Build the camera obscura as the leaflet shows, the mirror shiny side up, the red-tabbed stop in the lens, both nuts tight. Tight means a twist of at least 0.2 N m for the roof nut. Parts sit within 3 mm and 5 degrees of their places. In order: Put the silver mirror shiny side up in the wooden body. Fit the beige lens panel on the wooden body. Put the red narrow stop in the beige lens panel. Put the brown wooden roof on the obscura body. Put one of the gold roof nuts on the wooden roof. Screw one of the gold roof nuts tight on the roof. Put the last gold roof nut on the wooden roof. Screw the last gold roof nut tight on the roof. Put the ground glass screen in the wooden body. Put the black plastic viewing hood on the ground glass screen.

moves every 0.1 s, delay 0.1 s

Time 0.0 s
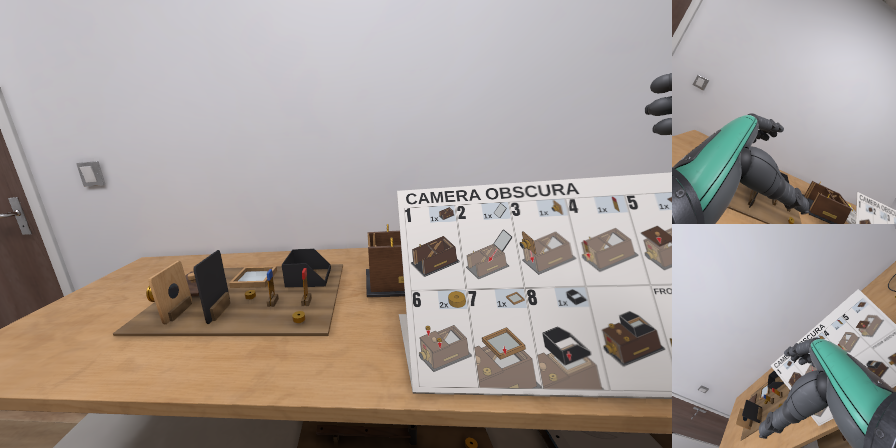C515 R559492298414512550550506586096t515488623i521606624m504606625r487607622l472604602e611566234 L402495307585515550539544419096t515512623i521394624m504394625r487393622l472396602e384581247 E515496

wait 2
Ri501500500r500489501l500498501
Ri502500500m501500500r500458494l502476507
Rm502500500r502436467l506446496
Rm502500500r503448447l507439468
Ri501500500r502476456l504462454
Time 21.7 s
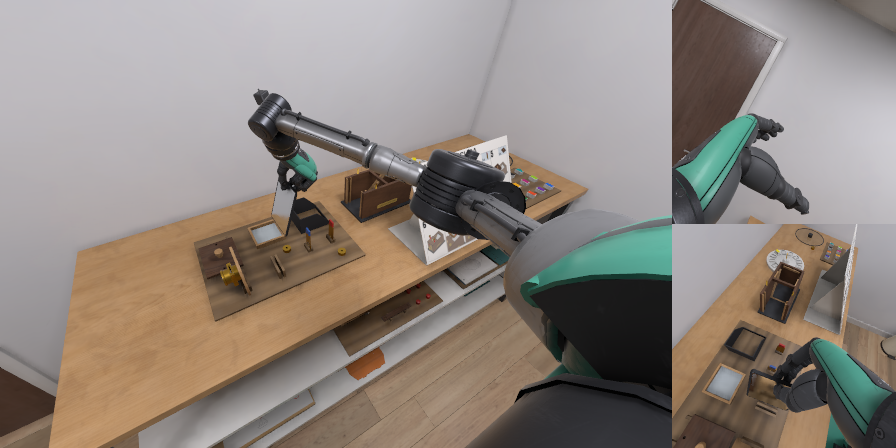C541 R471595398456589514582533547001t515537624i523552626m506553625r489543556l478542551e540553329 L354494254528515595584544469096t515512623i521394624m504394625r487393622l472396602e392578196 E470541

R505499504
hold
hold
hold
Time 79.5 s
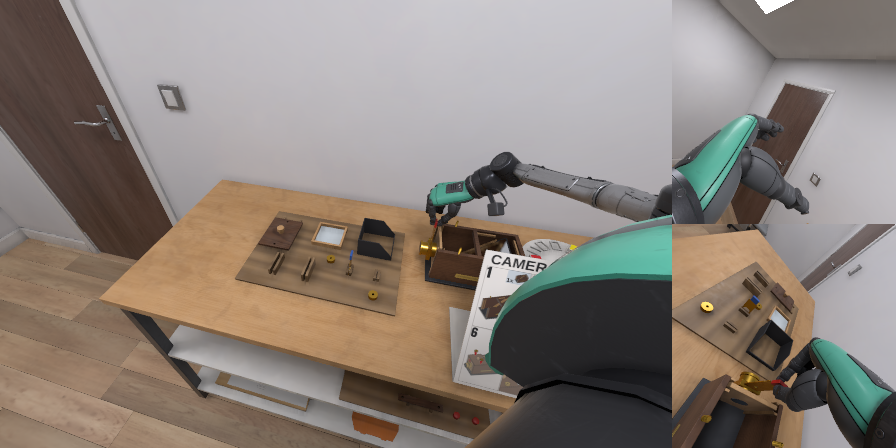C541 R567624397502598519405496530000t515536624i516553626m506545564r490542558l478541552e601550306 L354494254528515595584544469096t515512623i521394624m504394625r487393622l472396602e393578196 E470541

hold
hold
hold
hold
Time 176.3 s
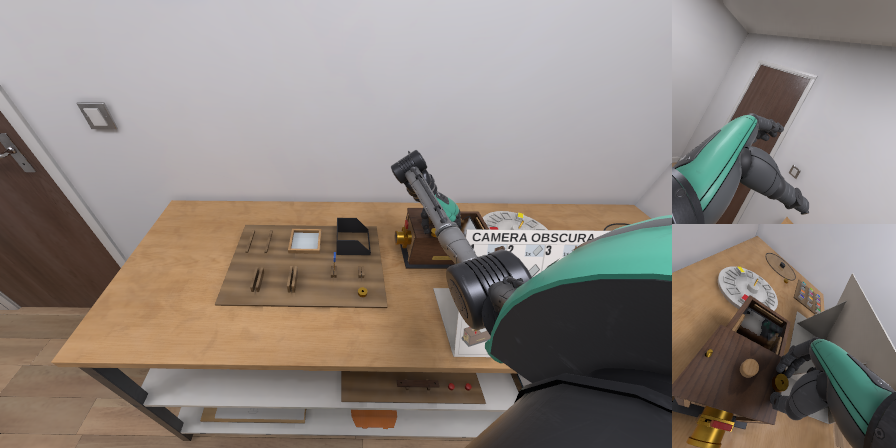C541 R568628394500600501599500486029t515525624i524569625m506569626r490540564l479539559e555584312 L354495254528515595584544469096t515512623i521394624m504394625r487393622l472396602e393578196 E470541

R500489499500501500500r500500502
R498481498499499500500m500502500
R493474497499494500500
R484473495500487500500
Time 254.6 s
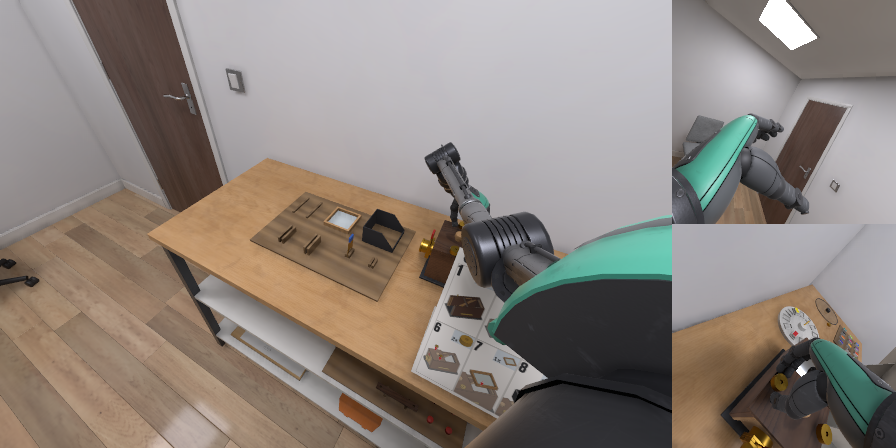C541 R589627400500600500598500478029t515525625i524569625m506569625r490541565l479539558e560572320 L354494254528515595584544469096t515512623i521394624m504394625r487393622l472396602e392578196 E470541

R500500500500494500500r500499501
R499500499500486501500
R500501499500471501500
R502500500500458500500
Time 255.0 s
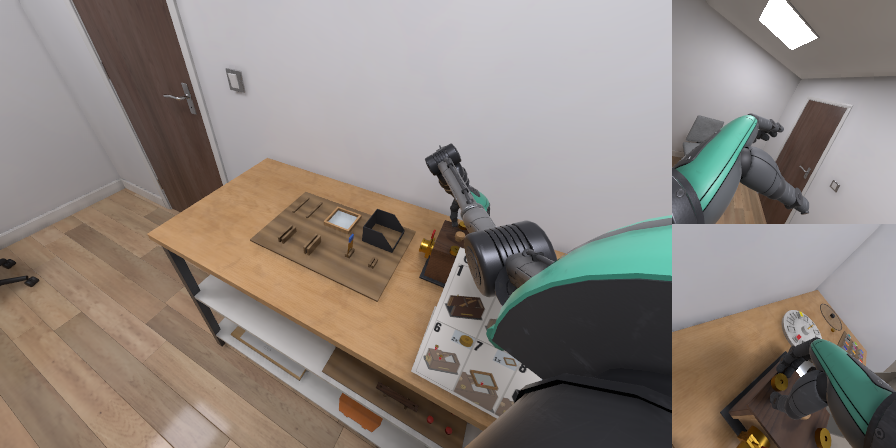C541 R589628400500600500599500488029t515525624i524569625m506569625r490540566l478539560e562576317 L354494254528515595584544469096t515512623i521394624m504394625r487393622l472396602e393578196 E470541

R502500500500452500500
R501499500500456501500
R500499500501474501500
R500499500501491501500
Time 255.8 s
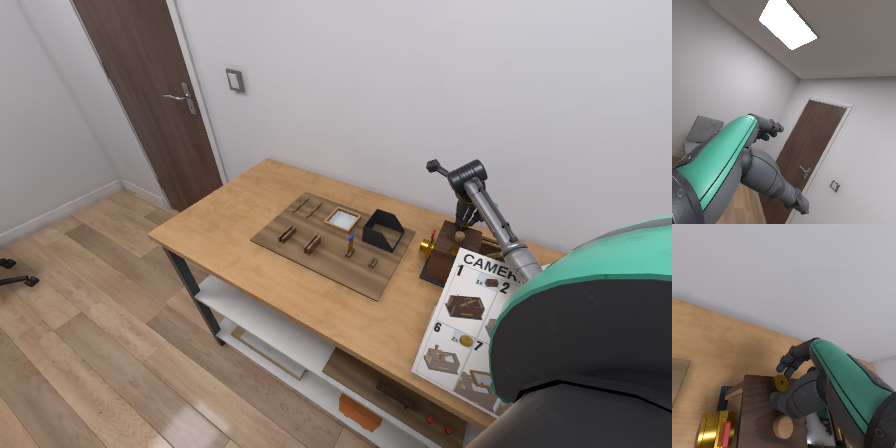C541 R589628400500600500582500558029t515525624i524569625m506569625r490540566l478539560e578586300 L354494254528515595584544469096t515512623i521394624m504394625r487393622l472396602e393578196 E470541

R501500500
R501501500
hold
hold
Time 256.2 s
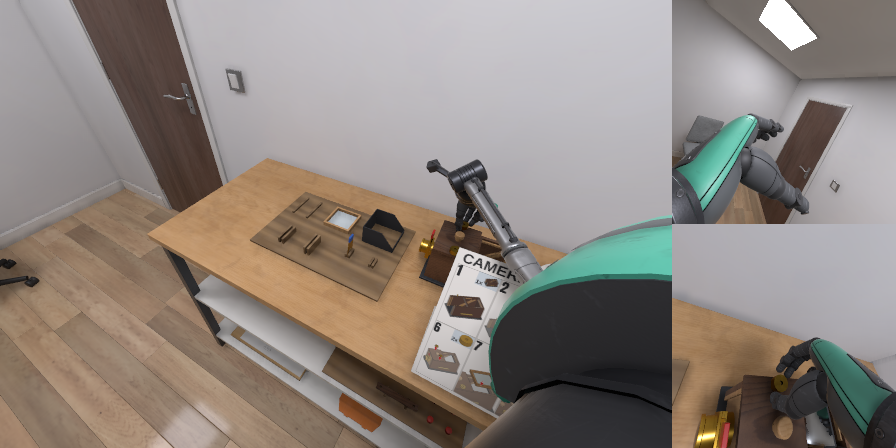C541 R589628400500600500582500557029t515525624i524569625m506569625r490540566l478539560e577586300 L354494254528515595584544469096t515512623i521394624m504394625r487393622l472396602e392578196 E470541

hold
Rt500501500
R500499499t500505500i500495500m500495500
hold
Rt500505500i500495500m500495500
Rt500500499i500495500m500495500
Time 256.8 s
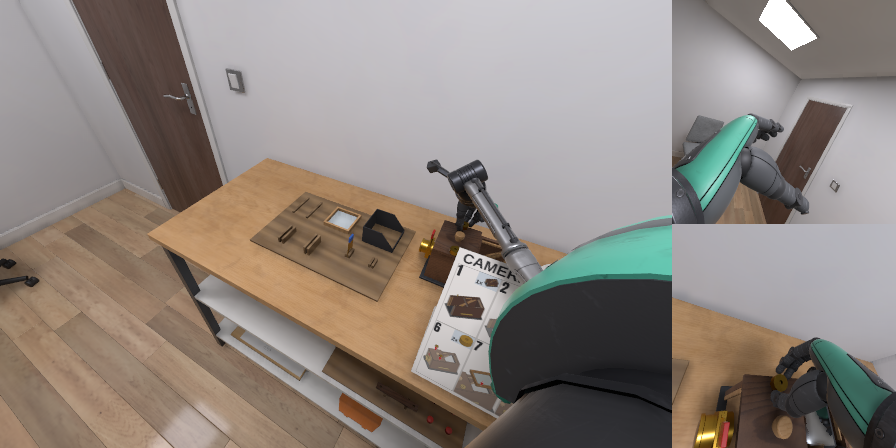C541 R589628400500600500582500557021t515528625i524565625m506565625r490540566l478539560e578586300 L354494254528515595584544469096t515512623i521394624m504394625r487393622l472396602e392578196 E470541

Rt500499500i499500500m500495500
Rt500501500i499499500m500499500
Rt501514497i499494498m500496498r500500499l501500499
Rt502521494i499490497m499492496r500500497l501500497
Rt502518494
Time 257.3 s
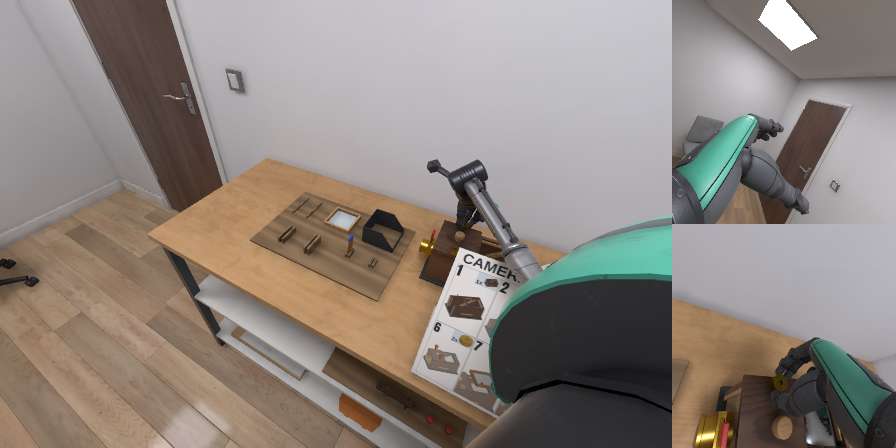C541 R589628400500600500582500557019t515529625i523564626m507562625r490540566l479539559e578586300 L354494254528515595584544469096t515512623i521394624m504394625r487393622l472396602e392578196 E470541

R500499500t502519494i498490497m499491496r500500497
R500499500500501500500r500500497l501500498
R500499500500502500500t502519494i498489497l501500498
R500498499500506500500r500500497l500500498
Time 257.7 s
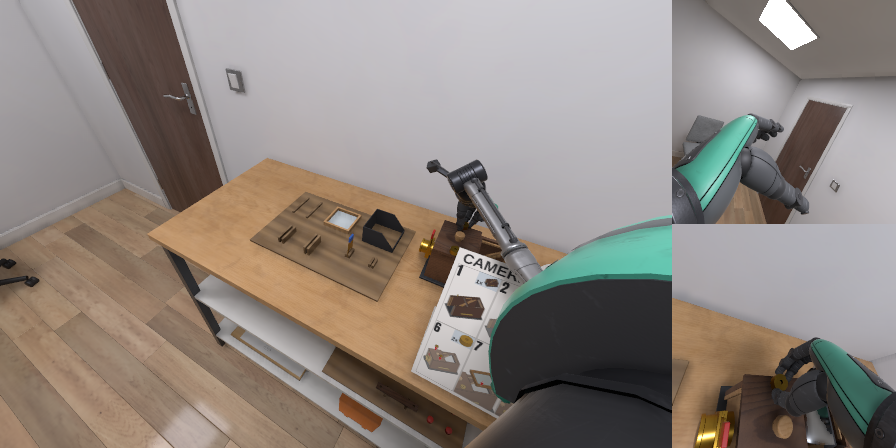C541 R589628400500600500582500557017t515531624i523564625m506561625r490540562l479539556e577586300 L354494254528515595584544469096t515512623i521394624m504394625r487393622l472396602e392578196 E470541

R500499499500512500500r500500497l500500498
R500499500500517499500
R500499499500518499500m500493497r500501498l500501498
R500499499500518500500t505520493i499490496l500501498
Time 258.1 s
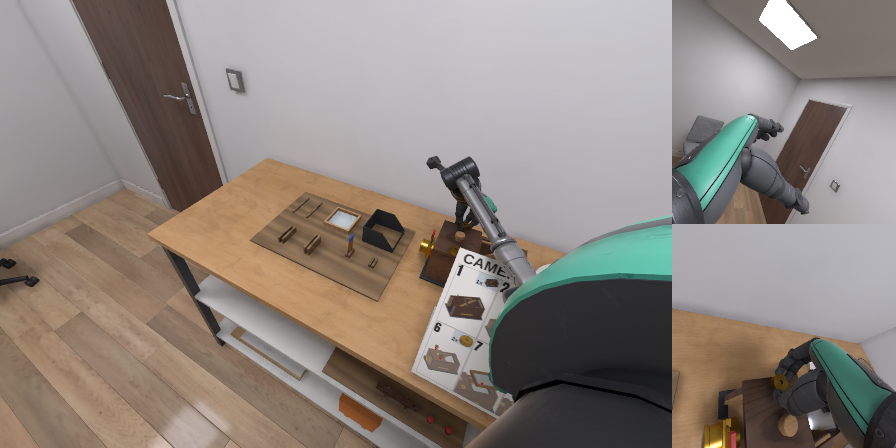C541 R589628400500600501593500537016t512531624i524563626m506561625r491540558l479540553e573585304 L354494254528515595584544469096t515512623i521394624m504394625r487393622l472396602e393578196 E470541

R500499499499518500500t506523492i498488496m500490496r499501498
R499499499499518500500t507525490i498488495m500489495r499501499l500501499
R499499499500518500500t509526489i497487495m499488494l500501499
R500499498500519500500t510526490m499487494r500502499
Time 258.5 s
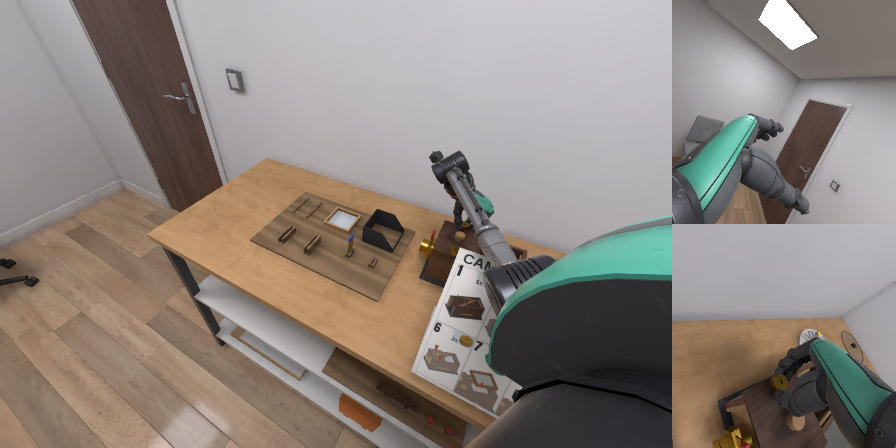C541 R589628400500600500599500514015t509532623i524562625m507562625r490541557l478541552e568583309 L354494254528515595584544469096t515512623i521394624m504394625r487393622l472396602e392578196 E470541

R500499498500519500500t512525490l500501499
R500499499500518499500
R499499500500518500500t513525490i497486495m500491496
R499499499500514500500
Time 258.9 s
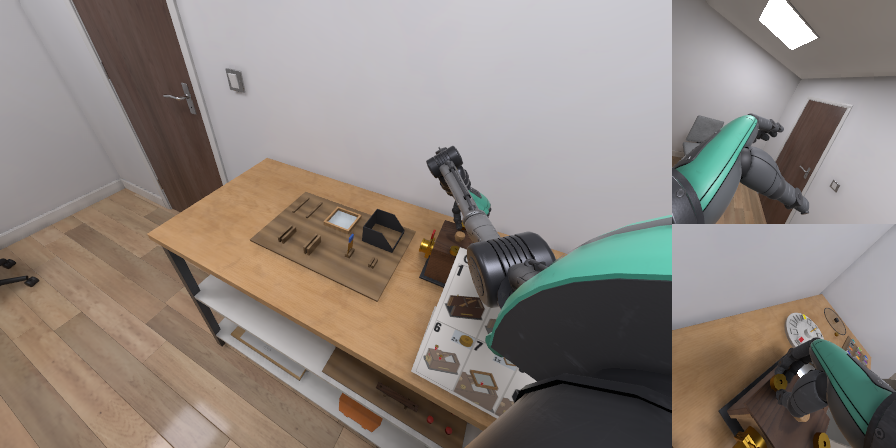C541 R589628400500600500599500487013t508533623i525562625m506560624r490543556l478542551e562577316 L354494254528515595584544469096t515512623i521394624m504394625r487393622l472396602e392578196 E470541

Rt515525491i496485495
hold
Rt517525490i496485494
Rt514524491
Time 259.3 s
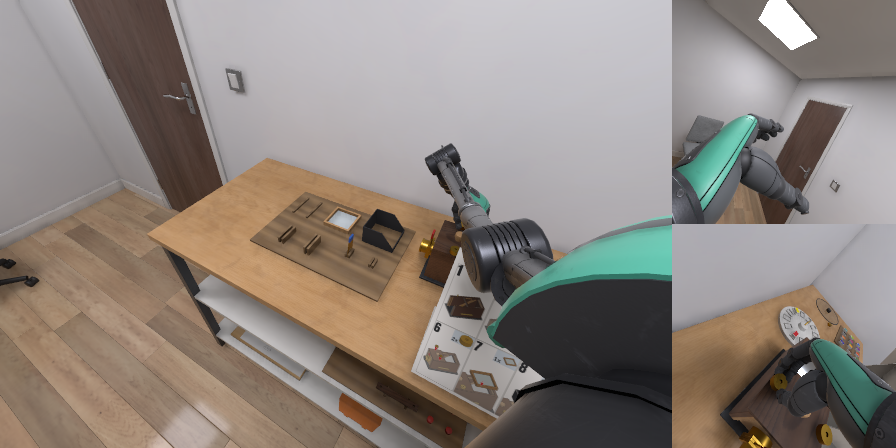C541 R589628400500600500598500479013t508534623i525563625m506560624r490543556l478542551e560574319 L354494254528515595584544469096t515512623i521394624m504394625r487393622l472396602e392578196 E470541

Rt508512497i498492498m500496498
Rt499500500i499500500m500501500
Rt500499500i500501500
R500499499t500498500i500502500m500501500
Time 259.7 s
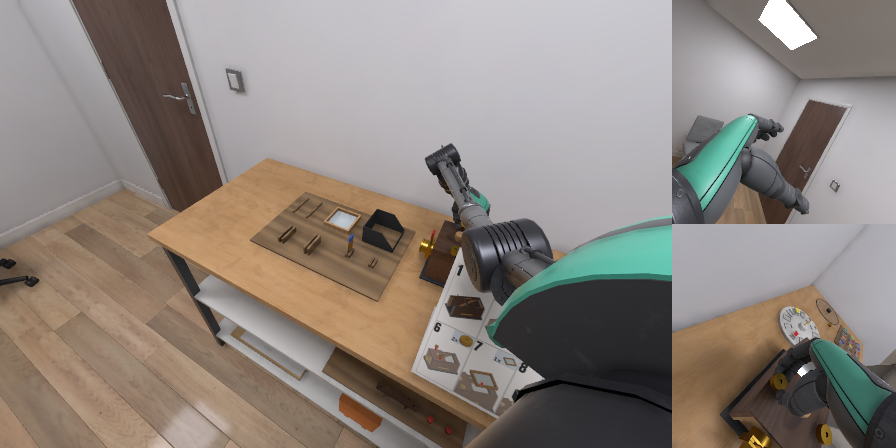C541 R589628400500600500598500479015t507532623i525564626m506561624r490543556l478542551e560574319 L354494254528515595584544469096t515512623i521394624m504394625r487393622l472396602e392578196 E470541

Rt501498500i500502500m500502500
R500499500500501500500t501497500i500503500m500503500
Rt503494500i499505499m500506500r500498503l500499501
Rt505495501i499503500m500505501r500498506l501498505
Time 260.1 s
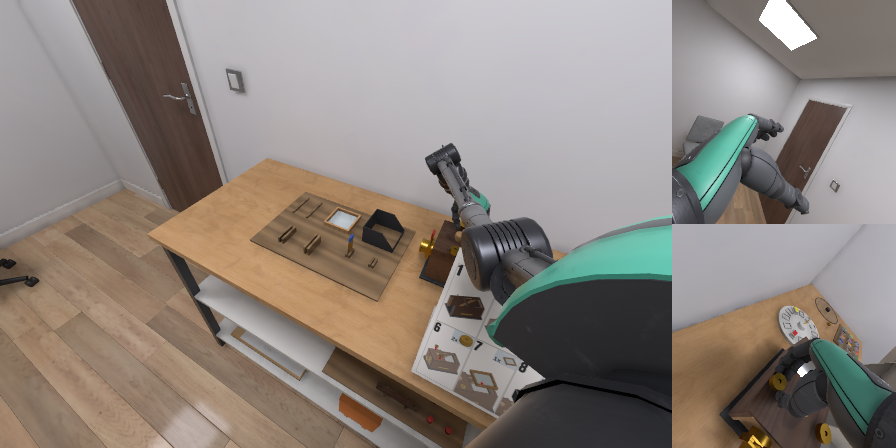C541 R589628400500600500597500477021t508529623i525567625m506564624r490543556l478542551e560573319 L354494254528515595584544469096t515512623i521394624m504394625r487393622l472396602e392578196 E470541

Rt505496501i499501500r500498506l500498504
Rt504499501m500502501r500500503l501498506
Rr500500502
Rr500500502l501500504
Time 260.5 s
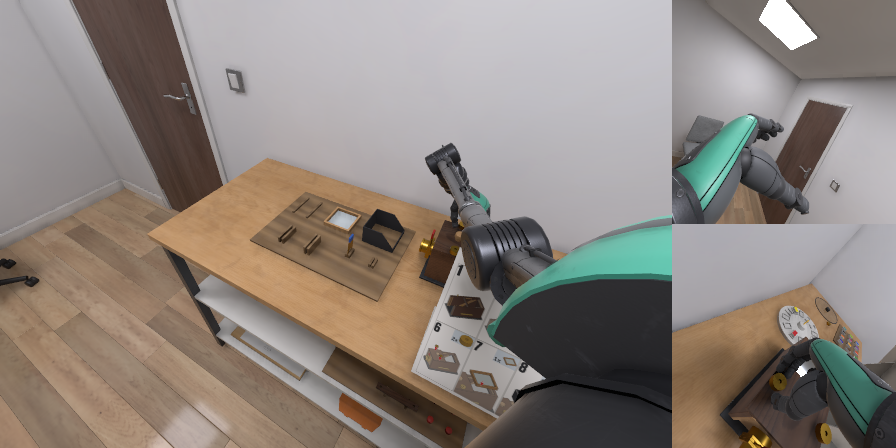C541 R589628400500600500597500477029t514525624i524569625m506568625r490541562l479539557e560573319 L354494254528515595584544469096t515512623i521394624m504394625r487393622l472396602e392578196 E470541

Rt501500500l500500502
Rr500500502
Rr500500502
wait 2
R499499500
hold
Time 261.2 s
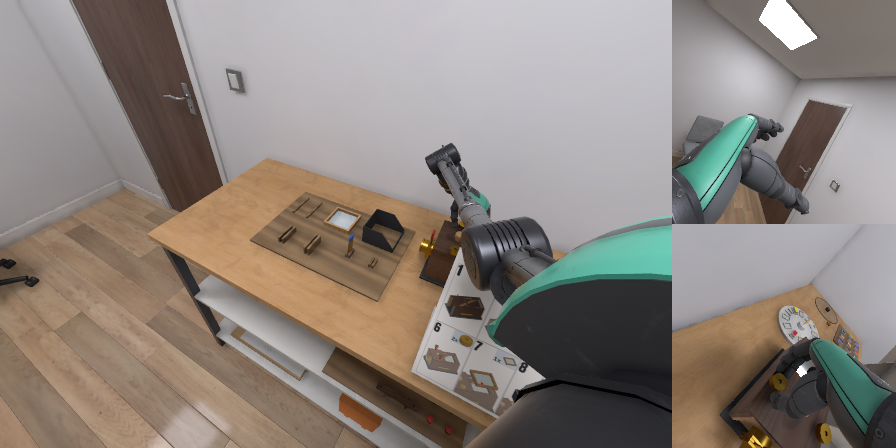C541 R589627400500600500597500477029t515525624i524569625m506569625r490540566l478539559e560573319 L354494254528515595584544469096t515512623i521394624m504394625r487393622l472396602e392578196 E470541

hold
R500499500t500501500m500499500
R500491500t500502500i500499500
R499482501t501511498i499495499m500495498r500500499l501500499
R497476502500497500500t500502500i500499500m500499500r500500501l501500500
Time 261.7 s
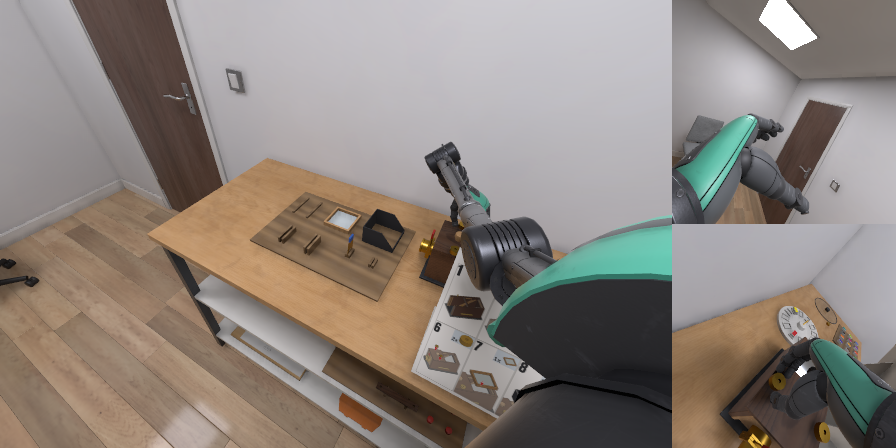C541 R589626400500600500597500477028t515526624i524569625m506568625r490540566l478539559e560573319 L354494254528515595584544469096t515512623i521394624m504394625r487393622l472396602e392578196 E470541

R493474503500494500500t501509498i499496499m500495499r500500499l500500499
R487481505501488500500t500496501i500500501m500501501r500500501l500500501
R481491507501484499500
R478499508501482499500e503511491
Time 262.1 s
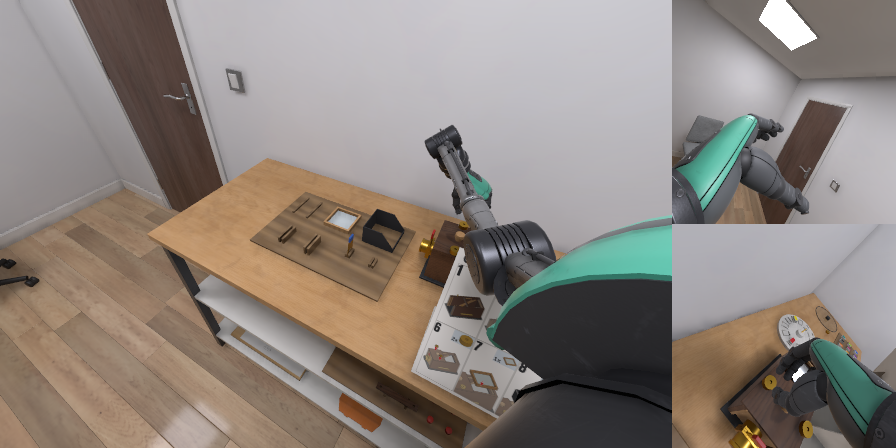C541 R584616401501600501600500491019t516531624i523566625m506565625r490540566l479539559e561576317 L354494254528515595584544469096t515512623i521394624m504394625r487393622l472396602e392578196 E470541

R478501508502481499500
R479503508502481499500
R479504508502481499500
R480505507501483499500
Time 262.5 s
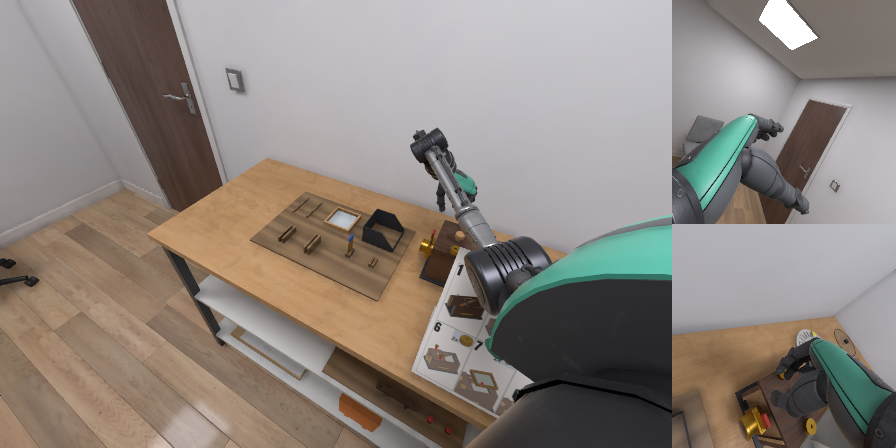C541 R576616405502600504599497515023t515528624i523566626m506566625r490540566l479539560e562580314 L354494254528515595584544469096t515512623i521394624m504394625r487393622l472396602e392577196 E470541

R482506506501485499500
R487505505501488500500
R491503503501492500500
R496501502
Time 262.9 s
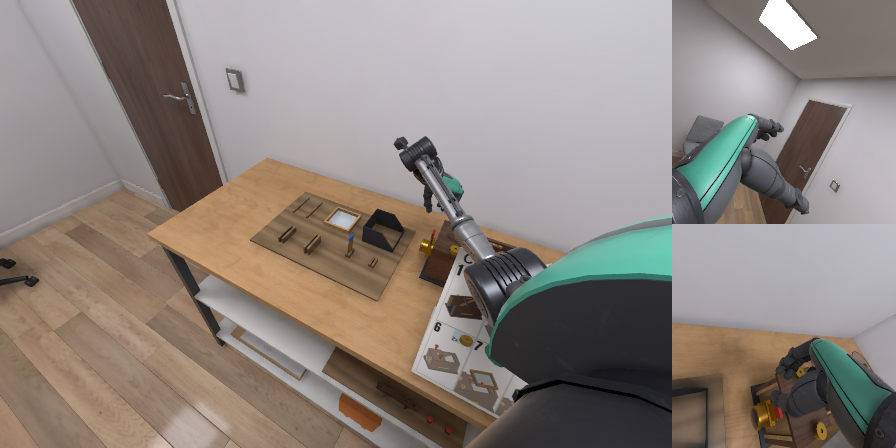C541 R568618407503600506593495537023t515528624i523566626m506566625r490540566l479539560e562583311 L354494254528515595584544469096t515512623i521394624m504394625r487393622l472396602e392577196 E470541

hold
R500500500500500500500
hold
hold
B504504500
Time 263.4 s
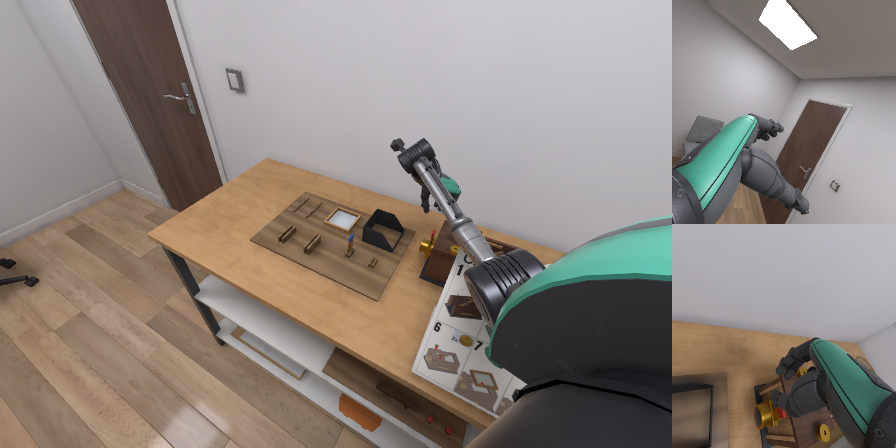C541 R567619408503600506591495540023t515528624i523566626m506566625r490540566l479539560e562583311 L354494254528515595584544469096t515512623i521394624m504394625r487393622l472396602e392577196 E470541

B512512500
R498499501 B520520500
B527526500
B532532499
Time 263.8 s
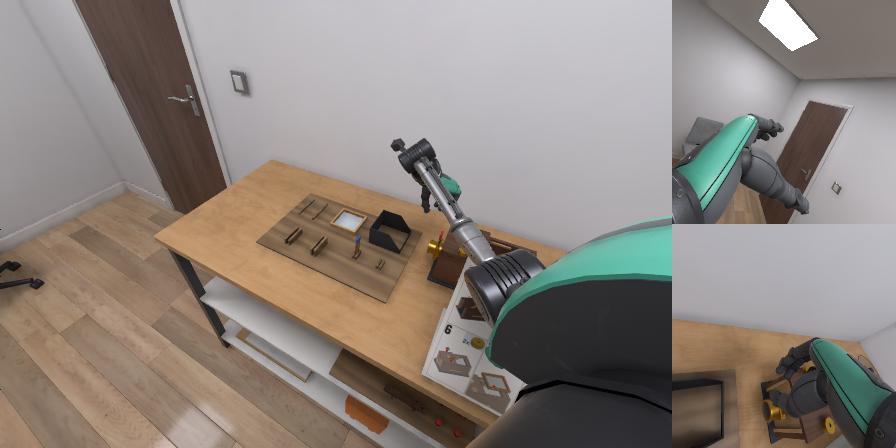C541 R567619408502600506591495540023t515528624i523566626m506566625r490540566l479539560e562583311 L354493254527515595584544469096t515512623i521394624m504394625r487393622l472396602e393578196 E470541

B536536499
B538538500
B537537500
B535535500
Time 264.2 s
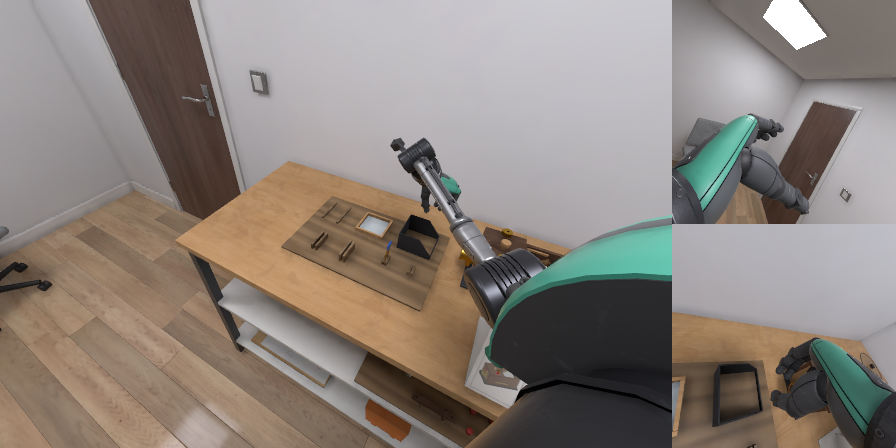C541 R567619408503600506591495540023t515528624i523566626m506566625r490540566l479539560e563583311 L354494254528515595584544469096t515512623i521394624m504394625r487393622l472396602e393577196 E470541

B531531500
B526525500
B518518500
B510510500
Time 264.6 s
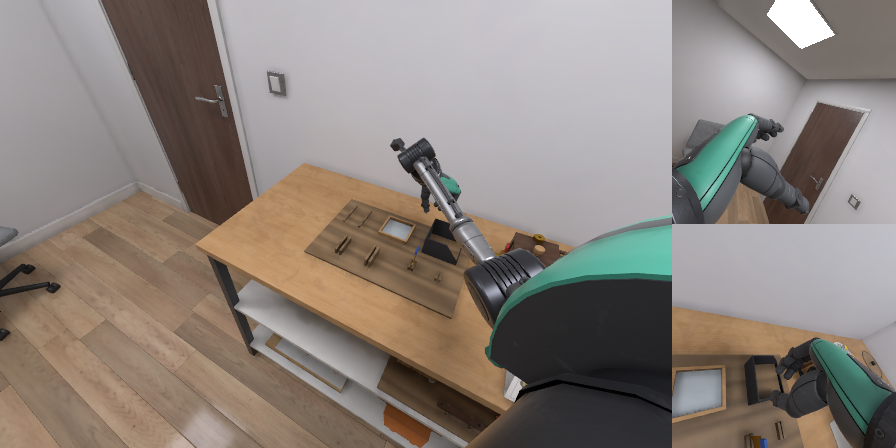C541 R568618408503600506591495540023t515528624i523566626m506566625r490540566l479539560e565583310 L354495254528515595584543469096t515512623i521394624m504394625r487393622l472396602e395577195 E470541

hold
hold
hold
hold
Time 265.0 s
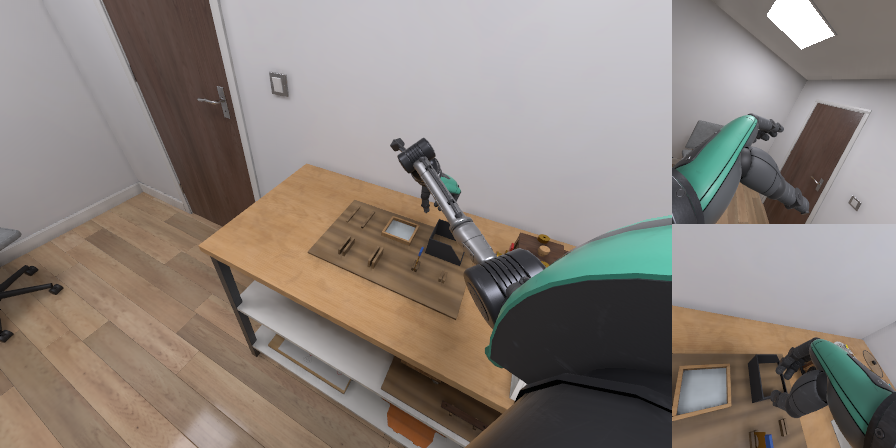C541 R567619408503600506591495540023t515528624i523566626m506566625r490540566l479539560e561583311 L354494254528515595584544469096t515512623i521394624m504394625r487393622l472396602e392577196 E470541

hold
R495502501500498499500
R494505502500495499500
R492510504501491499500
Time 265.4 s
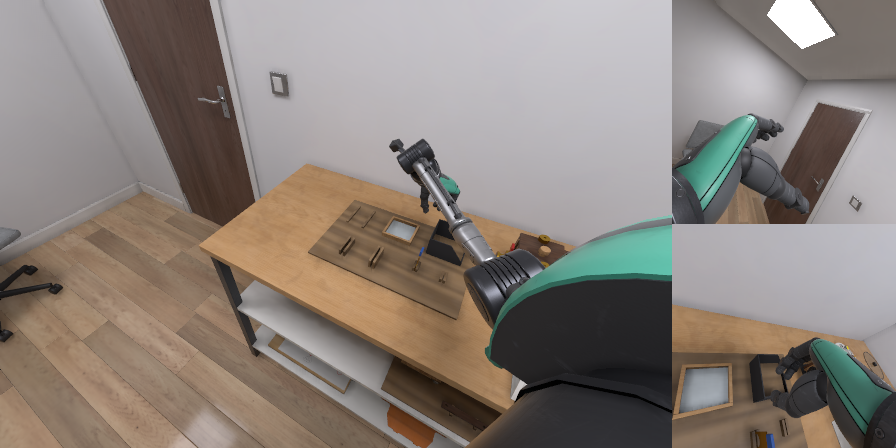C541 R566620408504600506590494543023t515528624i523566626m506566625r490540566l479539560e562583311 L354494254528515595584544469096t515512623i521394624m504394625r487393622l472396602e393577196 E470541

R489513505501488499500
R484516506501486499500
R482517507501484499500
R481519508501483498500
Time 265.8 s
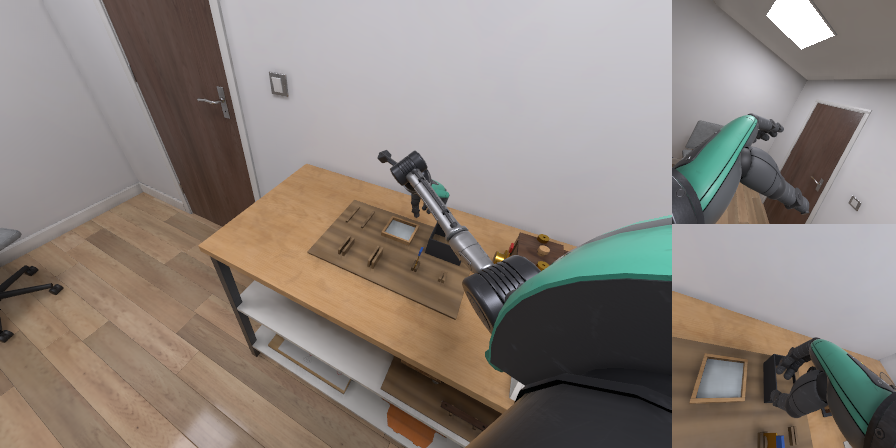C541 R559626411504600508579492561023t515528624i523566626m506566625r490540566l479539560e562585309 L354494254528515595584544469096t515512623i521394624m504394625r487393622l472396602e392577196 E470541

R481520507501484498500
R482520507501484498500
R483520507501484498500
R484520507501485498500
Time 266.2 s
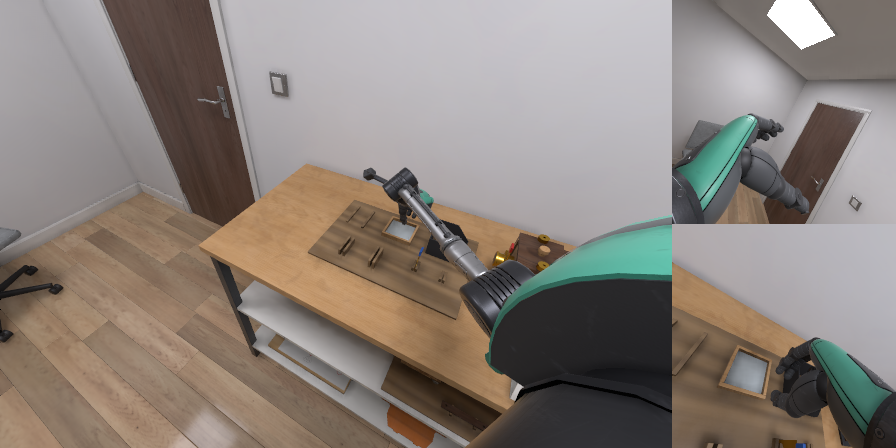C541 R552634414505599510564489576023t515528624i523566626m506566625r490540566l479539560e561586308 L354494254528515595584544469096t515512623i521394624m504394625r487393622l472396602e392577196 E470541

R486519506501487498500
R490516504501491499500
R494512502501495500500
R498506501
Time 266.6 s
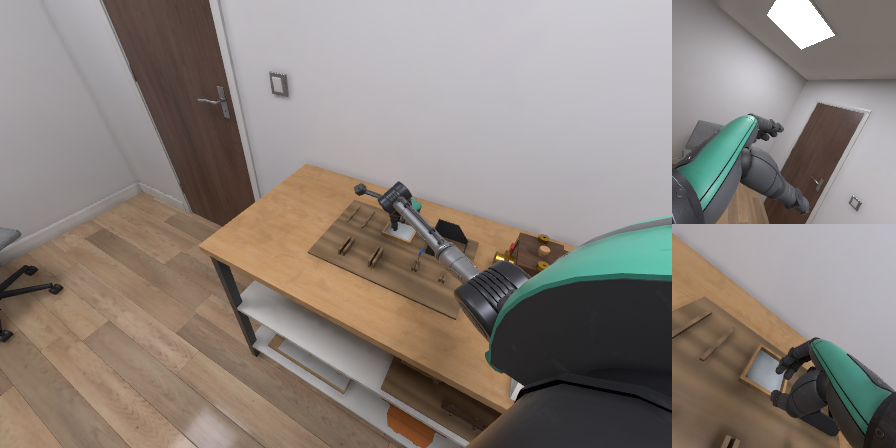C541 R547642417506599512550487586023t515528624i523566626m506566625r490540566l479539560e559587308 L354494254528515595584544469096t515512623i521394624m504394625r487393622l472396602e392577196 E470541

R500502500500499500500
hold
hold
R501506500
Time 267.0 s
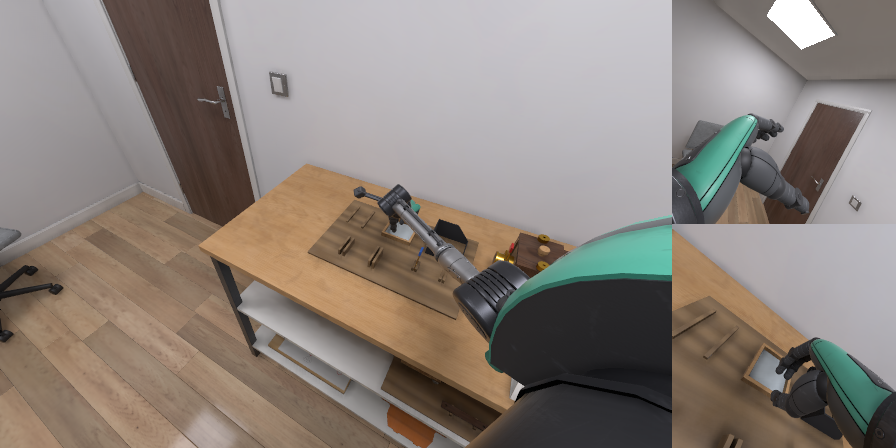C541 R546643417506599512548486586023t515528624i523566626m506566625r490540566l479539560e559587308 L354494254528515595584544469096t515512623i521394624m504394625r487393622l472396602e392577196 E470541

R502512501501501500500
R502516502
R502517503501501499500
R502517502
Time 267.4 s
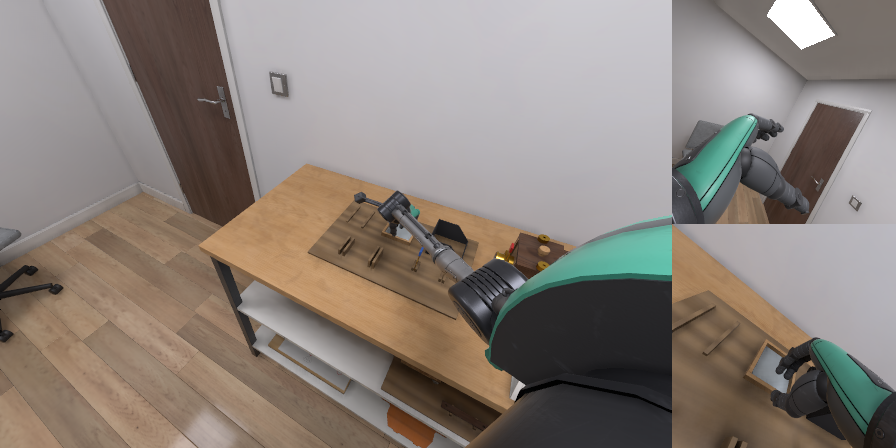C541 R547648418506599513549486586023t515528624i523566626m506566625r490540566l479539560e557586309 L354494254528515595584544469096t515512623i521394624m504394625r487393622l472396602e392577196 E470541

R501516501
R500514501
R501511500
R501506500
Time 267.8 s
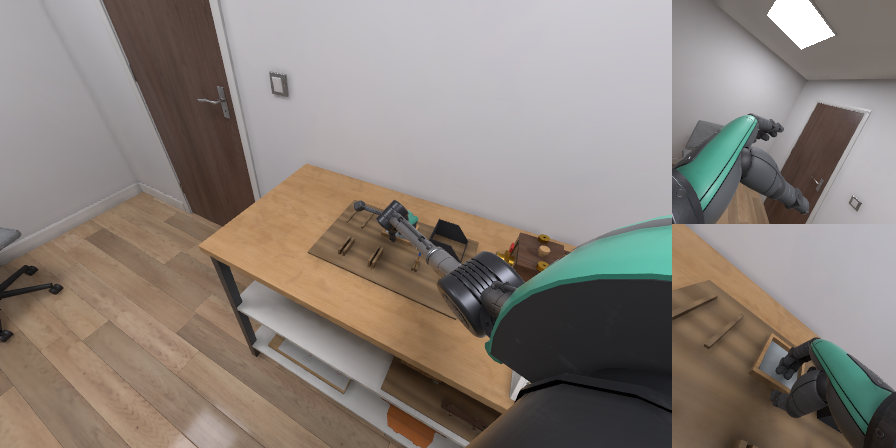C541 R548655418507599513550485586023t515528624i523566626m506566625r490540566l479539560e553585311 L354494254528515595584544469096t515512623i521394624m504394625r487393622l472396602e392577196 E470541

hold
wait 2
R500500500
R500502500
R500504501
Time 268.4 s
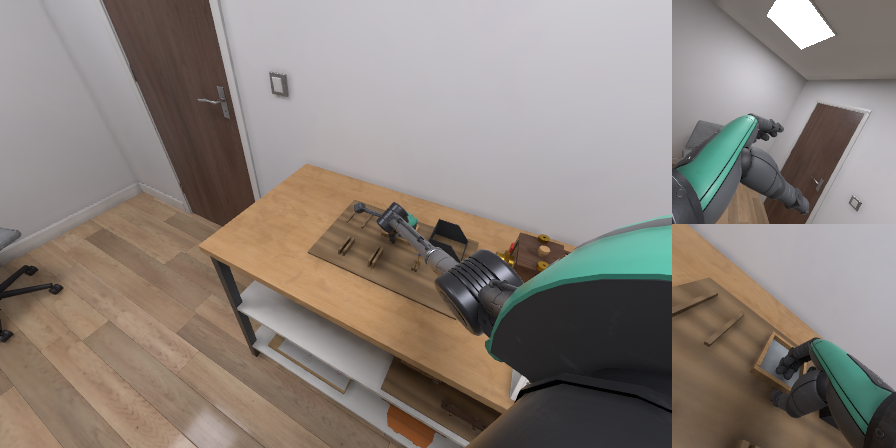C541 R548656418507599514550485586023t515528624i523566626m506566625r490540566l479539560e552584312 L354494254528515595584544469096t515512623i521394624m504394625r487393622l472396602e392577196 E470541

R500504501
R500500499
hold
hold
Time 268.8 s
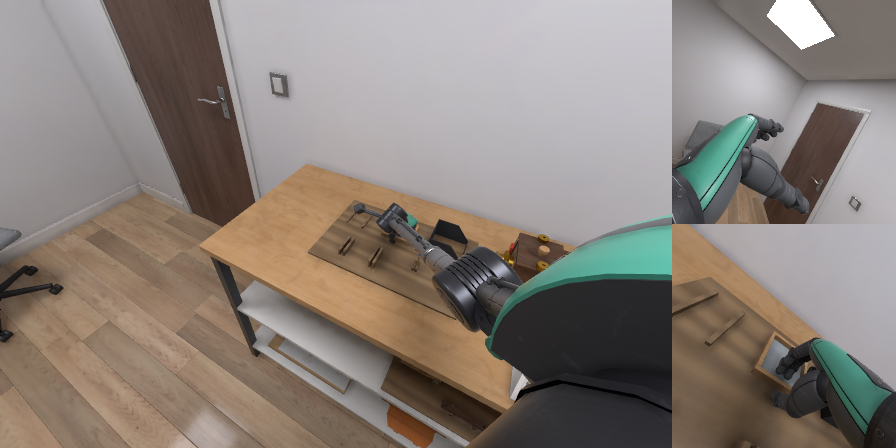C541 R548657419507599513549485586023t515528624i523566626m506566625r490540566l479539560e552584312 L354494254528515595584544469096t515512623i521394624m504394625r487393622l472396602e393578196 E470541

hold
hold
hold
R500499501t500504500i500495500m500496500
Rt500506500i500494500m500495500
